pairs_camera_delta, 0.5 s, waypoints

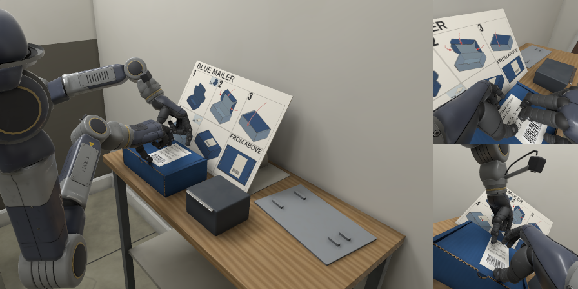R -163 13 1046, 29 59 75, 65 -70 29, 52, tips 15 10 125, 24 77 126, 6 77 126, -10 40 66, -21 39 59. L -126 -10 1096, -1 100 -4, -98 -2 -20, 41, tips 15 -9 124, 13 -88 125, 7 -43 74, -10 -40 66, -21 -39 60. Base. Camera 1402, 4 -89 -46

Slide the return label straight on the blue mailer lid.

R: position x=+11 y=-14 z=-46 rotation rx=+0.3 ry=-2.5 rz=+0.7 grip=+28 thumb thumb_x=+0 thumb_y=-11 thumb_z=-1 index index_x=+0 index_y=+12 index_z=-1 middle middle_x=+0 middle_y=+12 middle_z=+0 ring ring_x=+0 ring_y=+0 ring_z=+0 little little_x=+0 little_y=+0 little_z=+0 | L: position x=-31 y=-50 z=+14 rotation rx=+0.0 ry=+0.6 rz=-1.4 grip=+7 thumb thumb_x=+0 thumb_y=+5 thumb_z=+0 index index_x=+2 index_y=-2 index_z=+0 middle middle_x=+0 middle_y=+0 middle_z=+0 ring ring_x=+0 ring_y=+0 ring_z=+0 little little_x=+0 little_y=+0 little_z=+0 | base forward=+0 left=+0 turn_left=+0.0
